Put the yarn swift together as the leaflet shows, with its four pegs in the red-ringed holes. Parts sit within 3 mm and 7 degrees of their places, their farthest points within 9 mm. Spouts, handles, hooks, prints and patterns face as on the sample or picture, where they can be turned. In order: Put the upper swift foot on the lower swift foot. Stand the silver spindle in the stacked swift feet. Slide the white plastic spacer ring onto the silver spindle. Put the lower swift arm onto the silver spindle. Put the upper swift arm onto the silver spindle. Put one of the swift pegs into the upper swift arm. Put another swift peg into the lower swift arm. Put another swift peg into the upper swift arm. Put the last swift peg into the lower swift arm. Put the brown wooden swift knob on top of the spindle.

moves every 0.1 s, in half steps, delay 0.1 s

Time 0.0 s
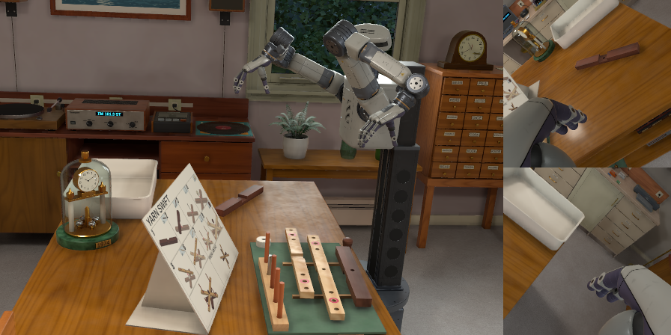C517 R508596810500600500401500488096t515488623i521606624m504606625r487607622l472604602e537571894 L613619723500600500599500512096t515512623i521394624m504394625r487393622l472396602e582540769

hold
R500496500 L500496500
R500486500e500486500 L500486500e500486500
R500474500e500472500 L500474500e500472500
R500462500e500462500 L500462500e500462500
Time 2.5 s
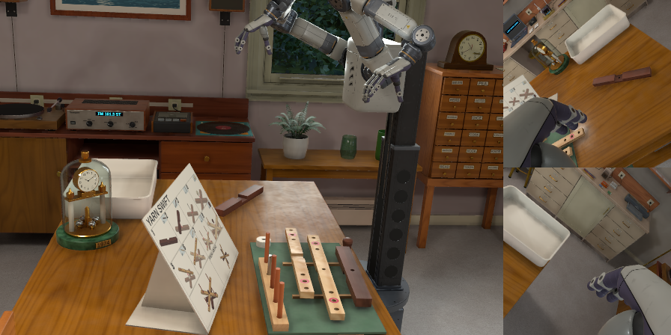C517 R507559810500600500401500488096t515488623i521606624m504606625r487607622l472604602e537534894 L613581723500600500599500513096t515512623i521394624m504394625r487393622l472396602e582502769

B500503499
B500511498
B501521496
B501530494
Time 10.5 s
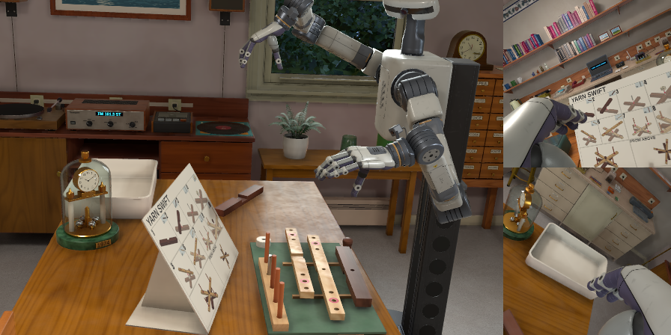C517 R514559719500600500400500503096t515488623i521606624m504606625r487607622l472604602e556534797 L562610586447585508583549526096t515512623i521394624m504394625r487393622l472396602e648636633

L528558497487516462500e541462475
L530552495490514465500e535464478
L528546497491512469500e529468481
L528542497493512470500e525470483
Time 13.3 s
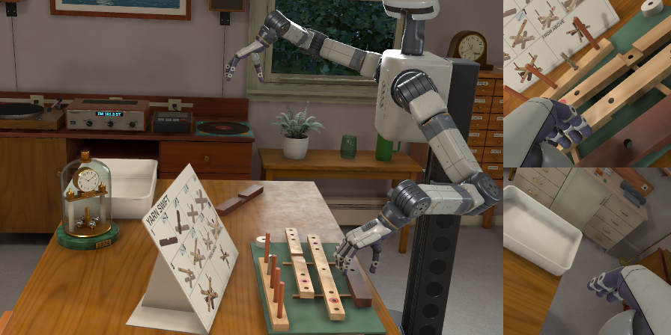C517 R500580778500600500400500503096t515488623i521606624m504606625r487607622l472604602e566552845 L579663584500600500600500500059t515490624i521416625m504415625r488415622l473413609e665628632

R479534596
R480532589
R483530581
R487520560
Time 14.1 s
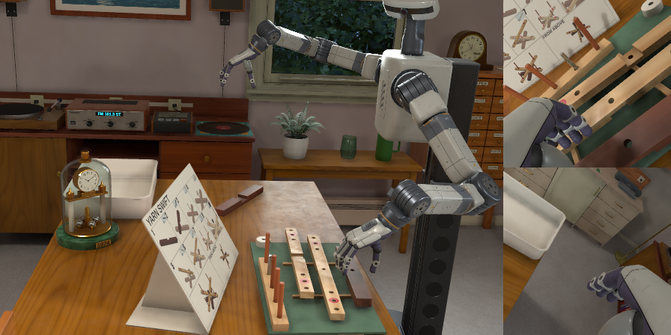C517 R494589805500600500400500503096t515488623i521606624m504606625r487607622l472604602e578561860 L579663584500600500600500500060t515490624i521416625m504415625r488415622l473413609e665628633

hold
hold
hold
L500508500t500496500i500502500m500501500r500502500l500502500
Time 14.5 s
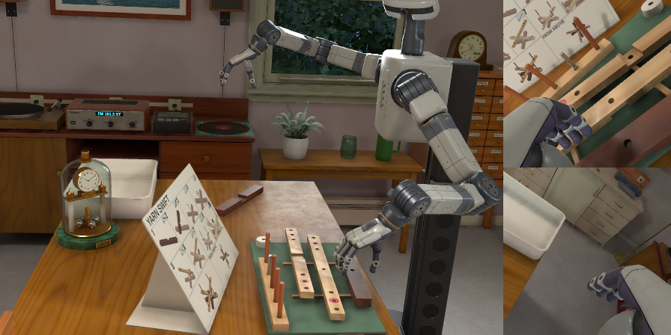C517 R494589805500600500400500503096t515488623i521606624m504606625r487607622l472604602e578561860 L579663585500600500600500500060t515490624i521416625m504415625r488415622l473413609e665628633

L500516500t500489499i500505500m500503500
L500526500t500495500i500502500m500501500
L500534500500498500500t500489499i500506500m500504500r500506500l500506500
L500530500t500497500i500505500m500505500r500505500
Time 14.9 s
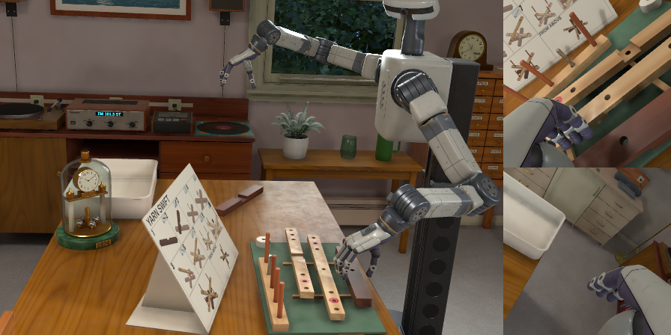C517 R494589805500600500400500503096t515488623i521606624m504606625r487607622l472604602e578561860 L579668585500600500600500500049t515482624i521419625m504418625r488418622l473416609e665629634

L500518500i500505500r500505500l500506500
Lt500499501i500505500m500505500r500505500l500506500
L500502500t500498500i500505500m500505500r500505500l500506500
Lt500497500i500505500m500505500r500505500l500506500
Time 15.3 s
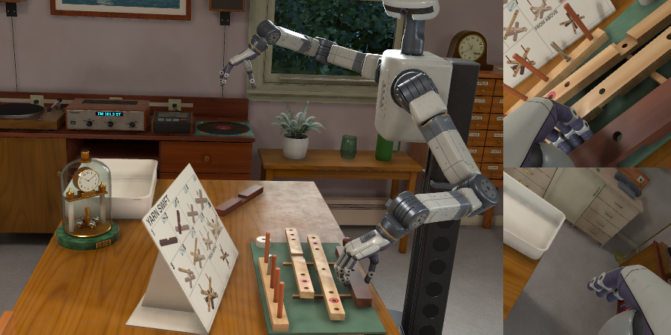C517 R494589805500600500400500503096t515488623i521606624m504606625r487607622l472604602e578561860 L579671585500600500600500501040t515479624i521425626m504423625r488424622l473423609e665630635

Lt500496500i500500499m500505500r500505500l500505500
Lt500501500i500499500m500505500r500505500l500505500
Lm500505500r500505500l500505500
Lt500492498i500505499m500501499r500501500l500501500
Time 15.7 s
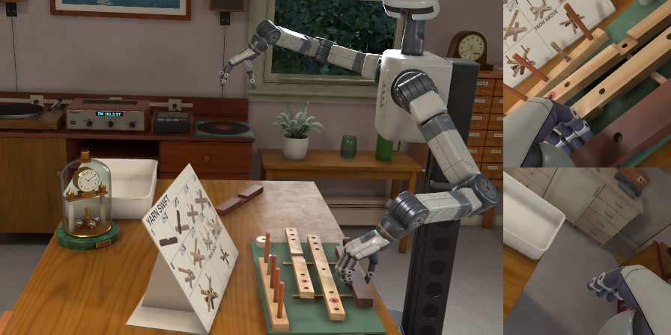C517 R494589805500600500400500503096t515488623i521606624m504606625r487607622l472604602e578561860 L579671585500600500600500501037t515479625i521426625m504428625r488429622l472430609e665630635

L500502500t501481496i500510498m500502499r500501500
Lt502474493i500513497m500503498r500502499
Lt501477494i500511498m500505499
Li499512498m500506499r500504499l500501500
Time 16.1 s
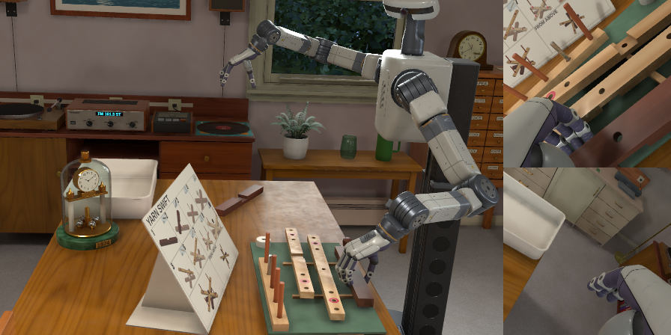C517 R494589805500600500400500503096t515488623i521606624m504606625r487607622l472604602e578561860 L579671585500600500600500501033t516476624i521428625m504428625r487430622l472430609e665630635

Lr500503499
Lm500506498
hold
L500500500
L500488500
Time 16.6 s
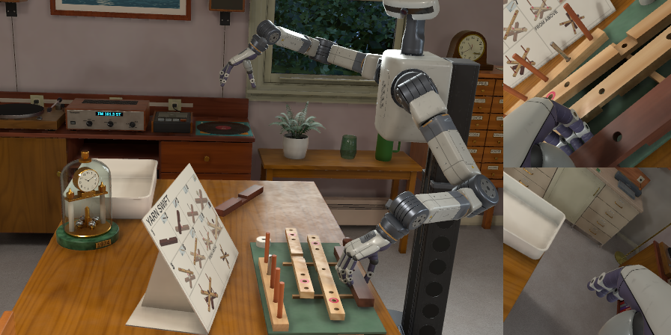C517 R494589805500600500400500503096t515488623i521606624m504606625r487607622l472604602e578561860 L579671585500600500600500501033t515476624i520428625m504429625r487430621l472431609e665630635

L499474504501498499500
L492452517500492497500
L481440537499486499500
L468446564500482500500
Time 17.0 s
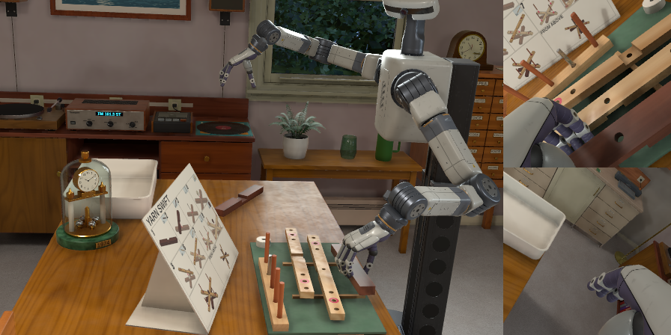C517 R494589805500600500400500503096t515488623i521606624m504606625r487607622l472604602e578561860 L578664587501600500600499505033t515476624i520428625m504429625r487430621l472431609e665629634

L457462584501482499500
L452480595501480499500
L450494597503480500500
L450500600503480500500
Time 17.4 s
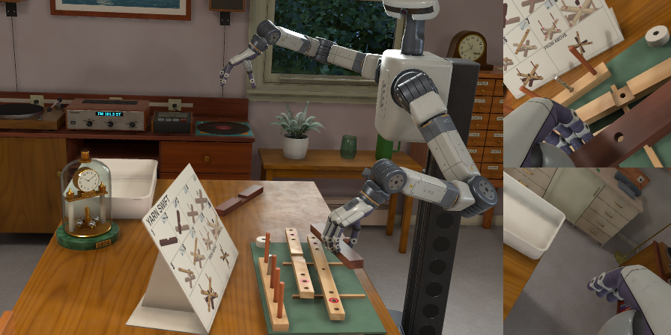C517 R494589805500600500400500503096t515488623i521606624m504606625r487607622l472604602e578561860 L569657605502600500598498519033t516476624i520428625m504429625r487430621l472431609e665631637

R500500500 L452502598503480500500
L453502597503480500500
L452504598503480500500
L450504597503480500500
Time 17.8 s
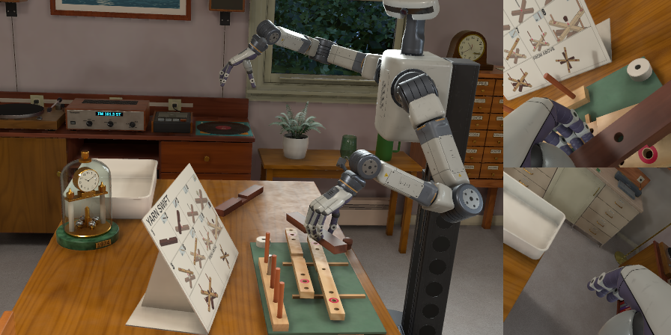C517 R494589805500600500400500503096t515488623i521606624m504606625r487607622l472604602e578561860 L559658626502600502594498533033t515476624i520428625m504429625r487430621l472431609e658639642

L449504598503480500500e431542545
L450502597501480499500t500478494
L453502597501480499500
L453504597503480500500
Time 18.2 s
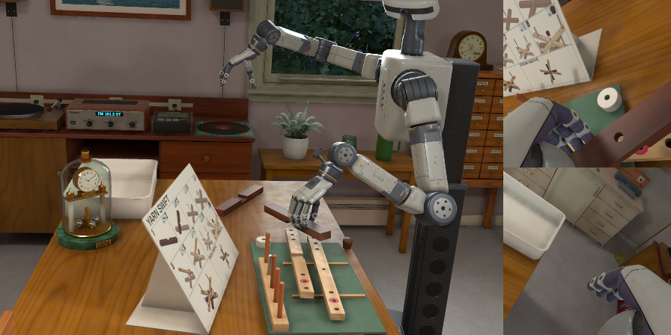C517 R494589805500600500400500503096t515488623i521606624m504606625r487607622l472604602e578561860 L548659647502600503588497547033t515476624i520428625m504429625r487430621l472431609e644647651

L452504598503480500500
L450502597501482499500
L450504597501482499500e424508541
L452504595503480500500e425498519
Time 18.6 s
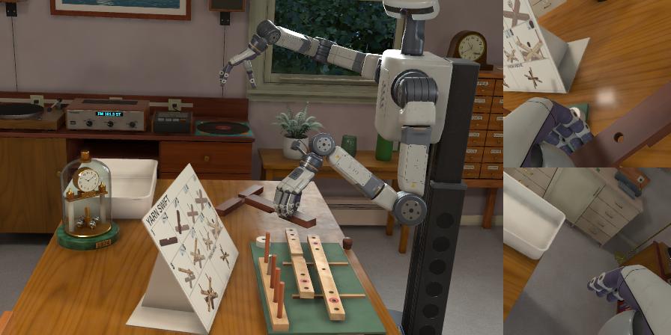C517 R494589805500600500400500503096t515488623i521606624m504606625r487607622l472604602e578561860 L538660668502600505580496559033t515476624i520428625m504429625r487430621l472431609e628653665

L453504597503480500500e423494528
L453504597503480500500e429496556
L453504597503480500500e434494576
L450502600503480500500
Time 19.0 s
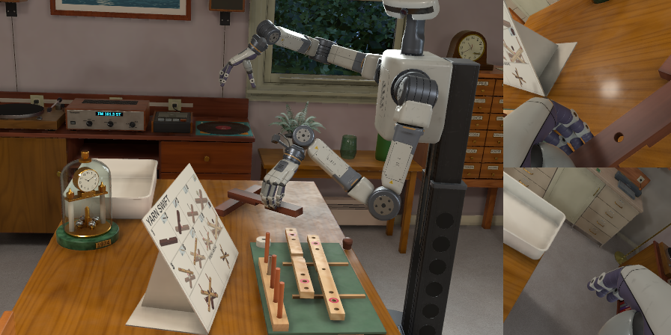C517 R494589805500600500400500503096t515488623i521606624m504606625r487607622l472604602e578561860 L527661689502600506570494571033t515476624i520428625m504429625r487430621l472431609e612652672

L452504598503480500500t499478494i500513497r501502500
L452506598503480500500e434476556
L453508597503482500500e421466529
L457510587501482501500e424462518
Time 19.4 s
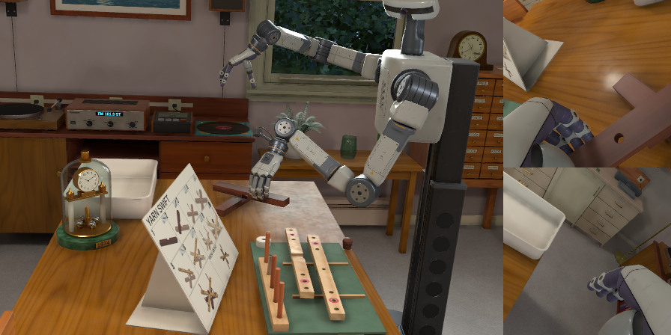C517 R494589805500600500400500503096t515488623i521606624m504606625r487607622l472604602e578561860 L517662710501600508559493581033t514476624i521428625m504429625r488429622l472431609e599649689

L463516578501484501500e434464519
L477518550503488500500e458476512
L490518524503494500500e480488503
L497512509
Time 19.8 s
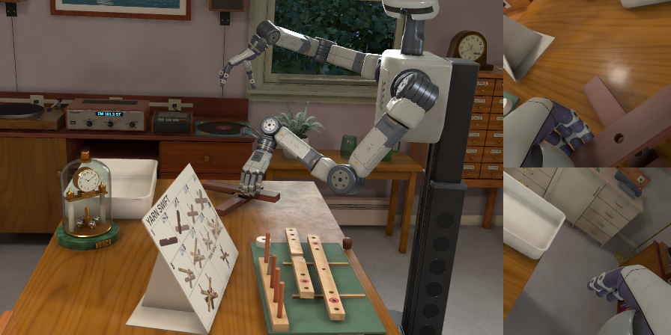C517 R494590805500600500400500503096t515488623i521606624m504606625r487607622l472604602e578561860 L510666724500600508550493586033t514476624i521428625m504429625r488429622l472431609e585642693

hold
hold
L500498500500500500500
L501500501
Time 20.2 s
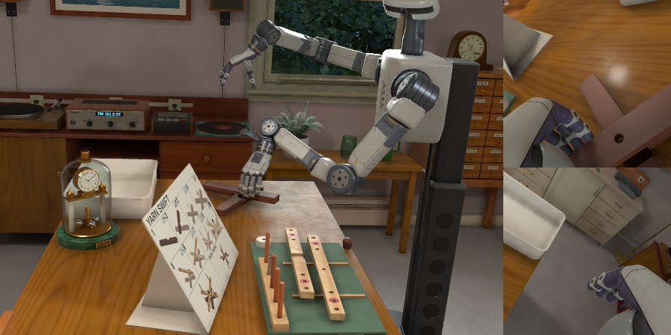C517 R494589805500600500400500503096t515488623i521606624m504606625r487607622l472604602e578561860 L510667725500600509550492586033t514476624i521428625m504429625r488429622l472431609e585641692

L504504504501500504500
L506510506502500507500e507506487
L504514504e500502483
L501516501e496500484
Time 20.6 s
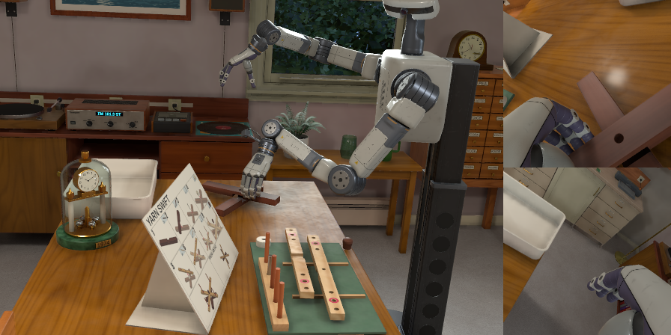C517 R494590805500600500400500503096t515488623i521606624m504606625r487607622l472604602e578561860 L511668726497600509550494586033t514476624i521428625m504429625r488429622l472431609e586642692

L500518500501500501500e501502490
L500516500
L501512499499500501500t502478494r500503499
L499508496496500501500
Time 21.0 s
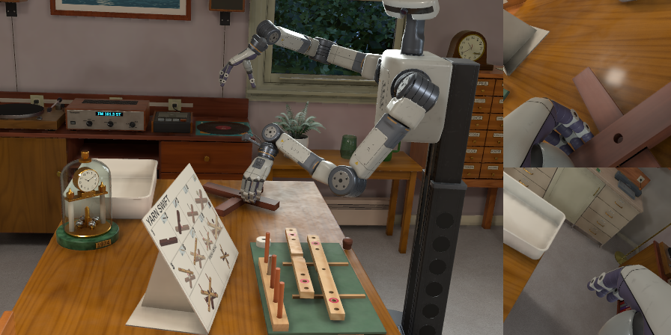C517 R494589805500600500400500503096t515488623i521606624m504606625r487607622l472604602e578561860 L511672726496600509550494586033t514476624i521428625m504428625r488429622l472431609e586642689

L499510499492500503500
L501512501490500504500
L503514503493500502500
L501514501496500499500
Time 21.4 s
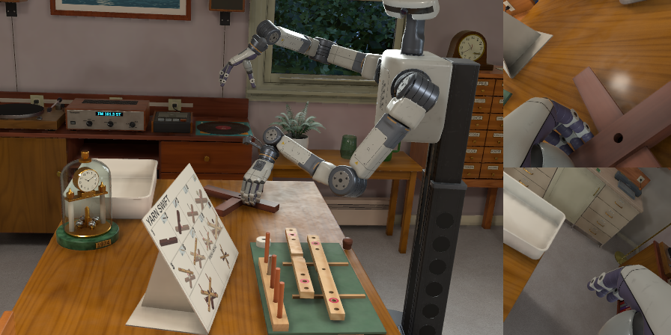C517 R494590805500600500400500503096t515488623i521606624m504606625r487607622l472604602e578561860 L511674726494600504550500586033t515476624i521428625m504428625r488429621l472431609e586642690

L499514501496500496500e492494500
L499518501e489494497
L500518500
L500518500500500497500
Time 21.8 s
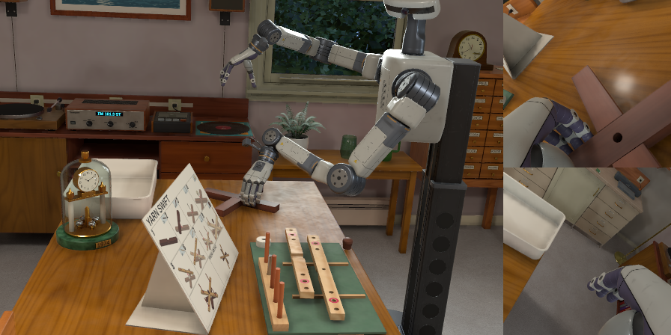C517 R495589805500600500400500503096t515488623i521606624m504606625r487607622l472604602e578561860 L511675726496600501550501586033t514476624i521428625m504429625r488429621l472431609e584641690

hold
hold
L500508500
L499504501t501484496i500510498m501504499r500501500
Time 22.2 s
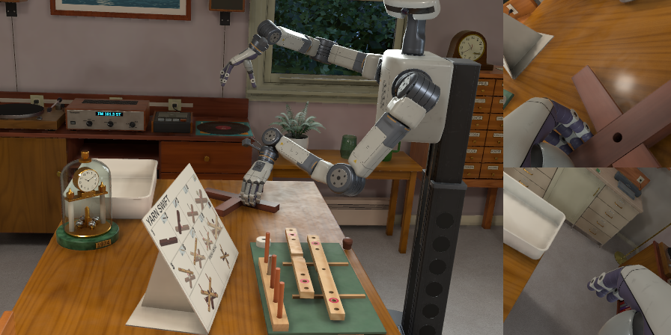C517 R495589805500600500400500503096t515488623i521606624m504606625r487607622l472604602e578561860 L511675726496600501550501586033t514476624i521428625m504429625r488429621l472431609e584641690

L499502501t500494499i500503500m500502500
Lt500501500i500499500m500499500r500499500l500499500
Lt500503500i500497500m500497500r500497500l500496500
Lt500504500i500496500m500496500r500495500l500495500
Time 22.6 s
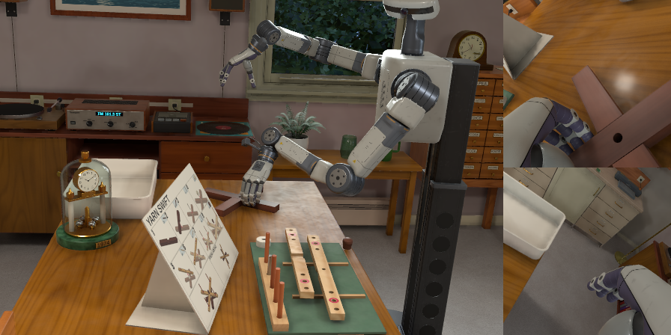C517 R494589805500600500400500503096t515488623i521606624m504606625r487607622l472604602e578561860 L510675726497600501550501586036t514478624i521427626m504427625r488428621l472431609e584641690

Lr500496500
Lt500503500m500499500l500493500
Lm500499500r500499500
Lt501502500
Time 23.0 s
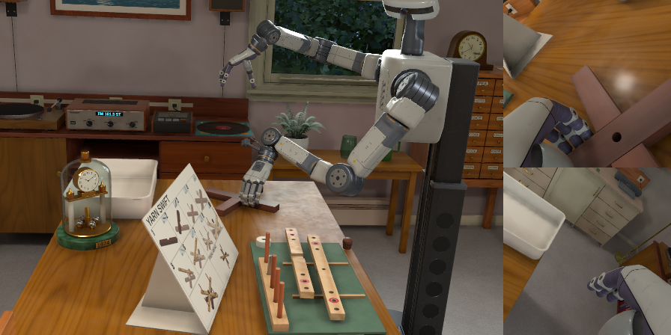C517 R494589805500600500400500503096t515488623i521606624m504606625r487607622l472604602e578561860 L510675726497600501550501586042t514481624i521424626m504424625r487424621l472424609e584641690

Lr500499500
hold
hold
L500488500
L500472497t500495500i500506500m500505500r500505500l500505500
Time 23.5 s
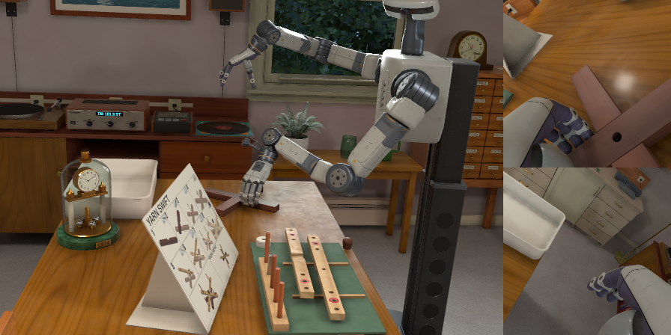C517 R494589805500600500400500503096t515488623i521606624m504606625r487607622l472604602e578561860 L510675726497600501550501586044t515483624i521423626m504424625r487423621l472421609e584641690

L503456477500506500500
L505448452499514499500i500506500r500505500l500505500
L508452424499520499500t500496500m500504500r500504500l500503500e503502419
L509462405499522499500t500498500i500502500m500501500e510500404
